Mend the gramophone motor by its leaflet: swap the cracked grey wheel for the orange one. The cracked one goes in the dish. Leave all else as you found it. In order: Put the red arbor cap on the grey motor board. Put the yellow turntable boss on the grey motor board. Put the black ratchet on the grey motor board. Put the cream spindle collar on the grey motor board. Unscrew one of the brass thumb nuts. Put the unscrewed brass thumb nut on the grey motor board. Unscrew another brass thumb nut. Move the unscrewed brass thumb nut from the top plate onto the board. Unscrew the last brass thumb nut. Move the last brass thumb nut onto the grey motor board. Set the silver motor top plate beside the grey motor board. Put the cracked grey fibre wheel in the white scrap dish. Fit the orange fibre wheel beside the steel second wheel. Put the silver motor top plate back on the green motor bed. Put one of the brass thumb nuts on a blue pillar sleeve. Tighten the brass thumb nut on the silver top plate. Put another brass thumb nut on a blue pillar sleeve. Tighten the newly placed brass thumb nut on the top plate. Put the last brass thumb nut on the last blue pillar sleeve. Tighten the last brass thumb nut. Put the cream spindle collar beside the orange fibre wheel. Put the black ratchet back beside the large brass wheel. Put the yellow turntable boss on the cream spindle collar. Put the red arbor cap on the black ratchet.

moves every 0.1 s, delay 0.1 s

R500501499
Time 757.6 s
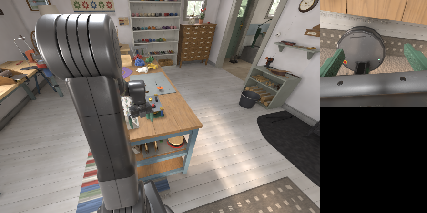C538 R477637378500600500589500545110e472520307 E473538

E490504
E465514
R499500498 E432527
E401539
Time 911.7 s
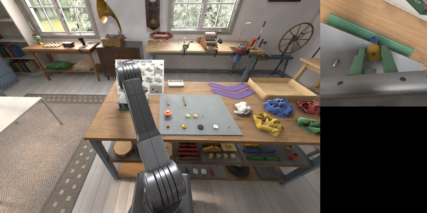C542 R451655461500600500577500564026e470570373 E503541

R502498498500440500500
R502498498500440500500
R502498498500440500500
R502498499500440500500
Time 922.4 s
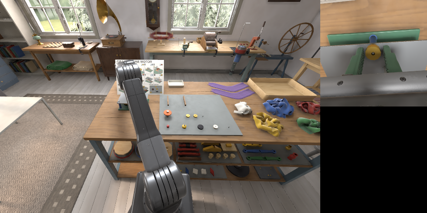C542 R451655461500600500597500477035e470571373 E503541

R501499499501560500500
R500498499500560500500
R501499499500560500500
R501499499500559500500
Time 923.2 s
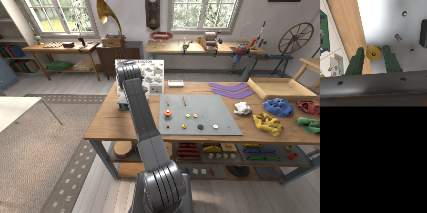C542 R451655461501600500484500401035e469570373 E503541

hold
hold
hold
hold
hold
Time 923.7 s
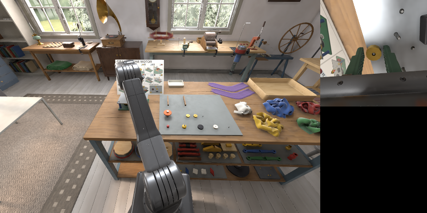C542 R451655461501600500483500401033e469570373 E503541

hold
hold
R501498499500497501500
R501498499500483501500
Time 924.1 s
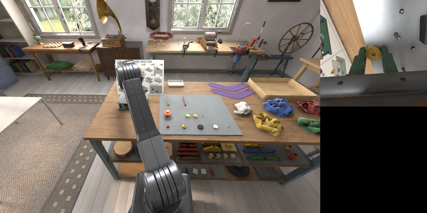C542 R451655461500600500485500401026e470570373 E503541

R501498499500467500500
R501498499500453500500
R501498499500445500500
R501498498500441500500
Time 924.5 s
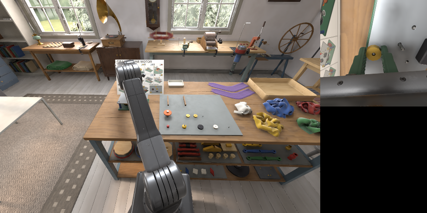C542 R451655461500600500546500411026e470570373 E503541

R501498498500440500500
R501498498500440500500
R501498498500440500500
R501498498500440500500
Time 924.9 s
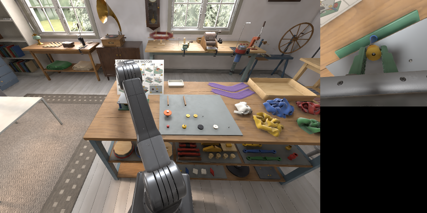C542 R451655461500600500598500480026e470570373 E503541

R501498498500440500500
R501498498500440500500
R502498498500440500500
R502498498500440500500
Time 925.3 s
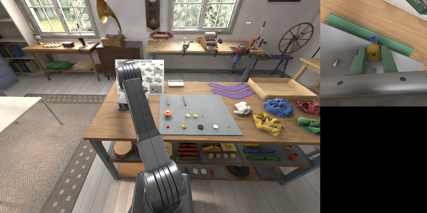C542 R451655461500600500577500563026e470570373 E503541

R502498498500440500500
R502498498500440500500
R502498498500440500500
R502498498500440500500
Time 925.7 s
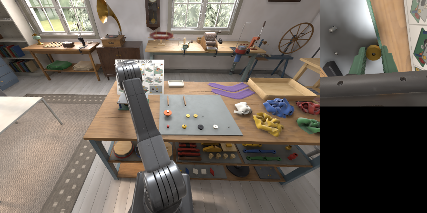C542 R451655461500600500500500600026e470570373 E503541

R502498499500440500500
R502498499500440500500
R502498499500440500500
R502498499500440500500
